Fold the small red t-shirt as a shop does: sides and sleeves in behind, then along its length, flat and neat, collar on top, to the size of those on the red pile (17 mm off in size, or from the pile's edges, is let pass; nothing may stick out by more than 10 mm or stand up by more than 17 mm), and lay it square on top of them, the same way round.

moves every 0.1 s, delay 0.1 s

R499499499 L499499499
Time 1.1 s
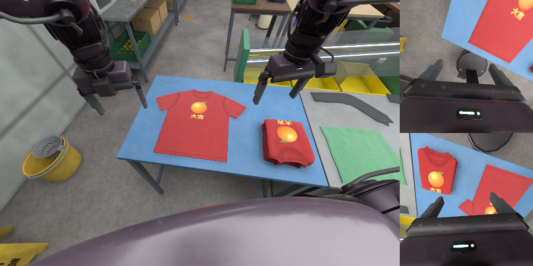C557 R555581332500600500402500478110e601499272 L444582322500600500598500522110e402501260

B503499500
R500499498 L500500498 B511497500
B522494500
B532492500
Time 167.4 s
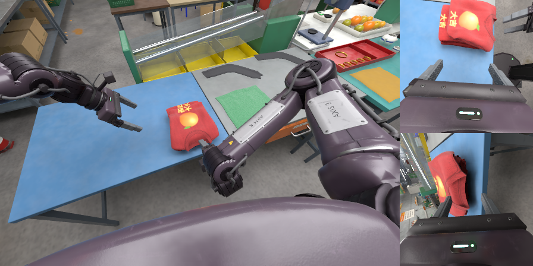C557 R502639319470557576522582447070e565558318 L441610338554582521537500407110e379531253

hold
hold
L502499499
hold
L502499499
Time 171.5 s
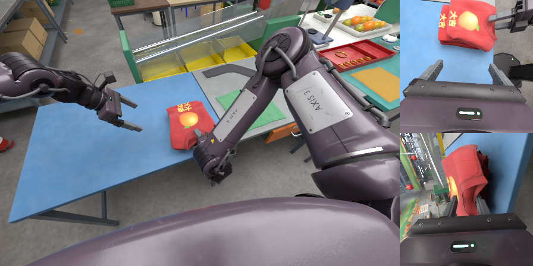C557 R496636335467543584516590460042e544543318 L442610338554582521537500407110e379531253

R501493497
R501494498501500500496
R500496500
R500497501
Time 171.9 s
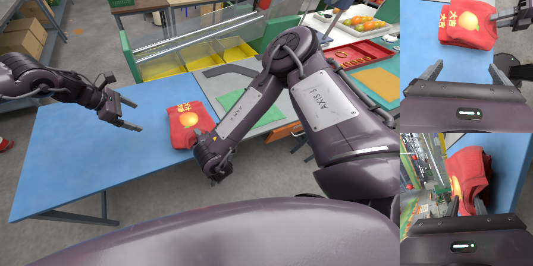C557 R496634335467542584516591461034e546543319 L442610338553582521537500407110e379531253

R499498503
R499499503500500501497
R499500503
R499500503500500500495
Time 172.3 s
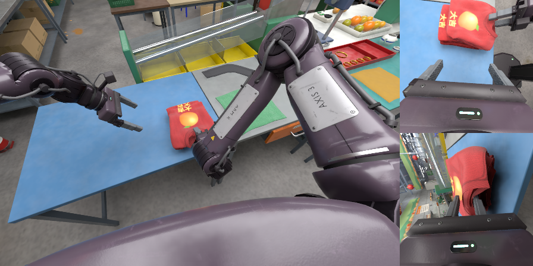C557 R495634337466542584515591461031e542538317 L442610338554582521537500407110e379531253

R500501502
R500502500500500500494
R500503499
R501503498500500500494
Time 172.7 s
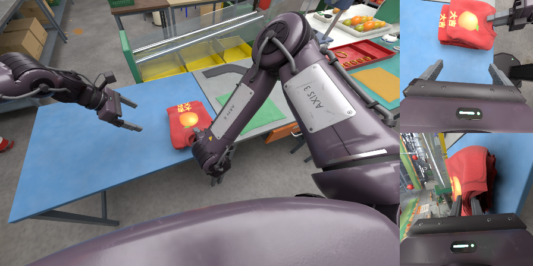C557 R494635338466542584516591461020e539537317 L442610338553582521537500407110e379531253

R501502497
R501502497500500500493
R501502497500500500493
R502502497
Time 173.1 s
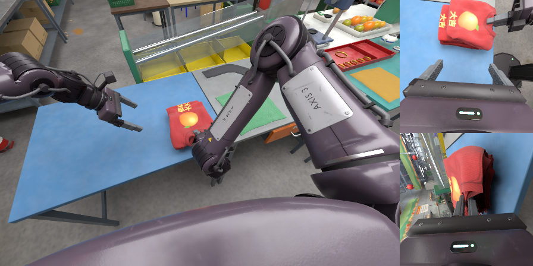C557 R495636337466542584516591461008e539539317 L442610338553582521537500407110e379531253

hold
R501501498
R501500497
R501499497
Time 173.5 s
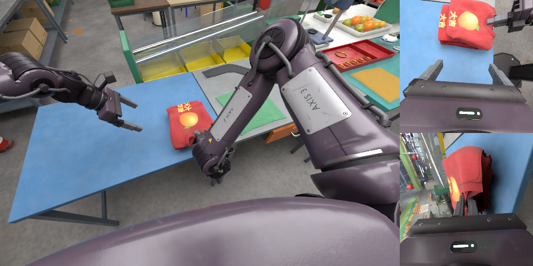C557 R495636337466542584516591461008e539540317 L442610338554582521537500407110e379531253

R501498498
R501497499
hold
hold
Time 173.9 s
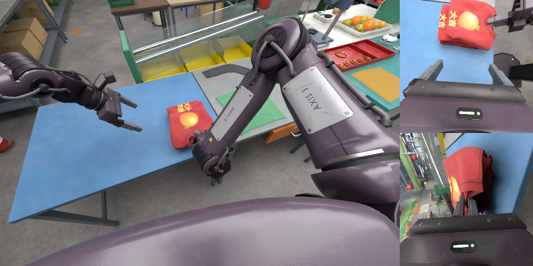C557 R495636337466542584516591461008e539539317 L442610338554582521537500407110e379531253

hold
R500496499499500500500
R499493501497500499500
R499490503496501499500e490473492
R499488503496501498500e499471492
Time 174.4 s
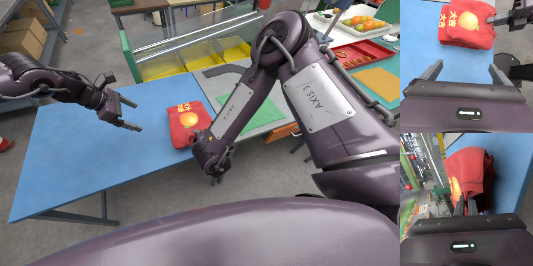C557 R494634338467545583517589459008e537532315 L442610338553582521537500407110e379531253

R499488504495500498500e504468491
R498486506495500498500e506467490
R498484507494500498500e509469489
R497483507494500498500e515471490
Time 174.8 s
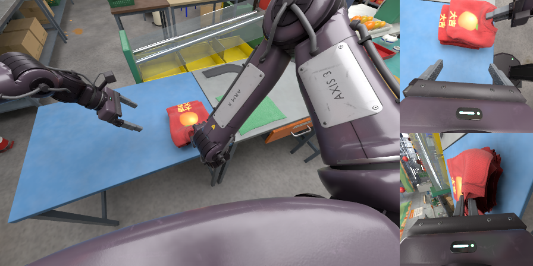C557 R493628341469552580519586452008e541519312 L442610338554582521537500407110e379531253

R496482509493499497500e523477491
R496482510493500497500e530485495
R495480512493500498500e532490496
R495479514492500498500e531493496
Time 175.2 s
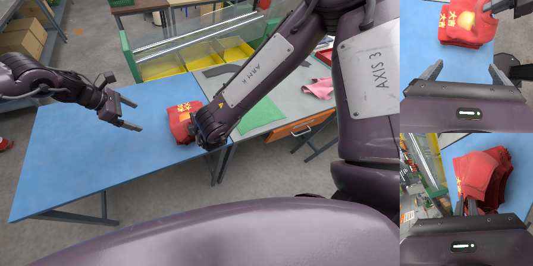C557 R491621345471561574523579443008e553511309 L442610338554582521537500407110e379531253

R494478515492500497500e531500499
R494478515492500497500e529508502
R494479517492500497500e524511503
R494479517493500497500e514508502
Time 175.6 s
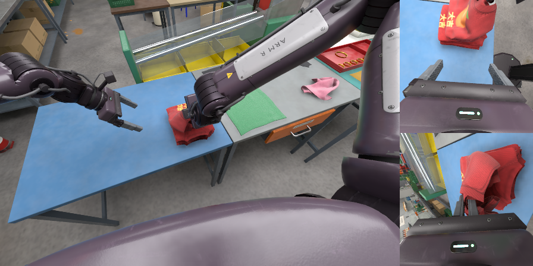C557 R488611353474571566526571434008e565513309 L442610338553582521537500407110e379531253

R494479517493500497500e503499499
R494478518493500497500
R493478518493500498500
R493480518493500498500
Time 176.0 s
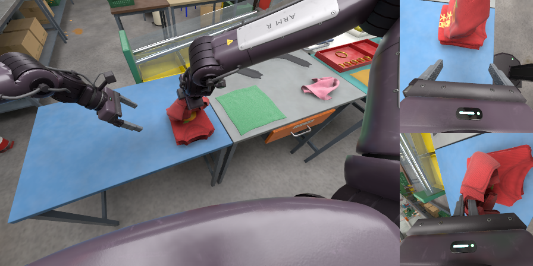C557 R485602361477579557529561427008e565511308 L442610338553582521537500407110e379531253

R493481519493500497500
R494483519494500497500
R493485518495500498500
R494486518495500498500 L501499499
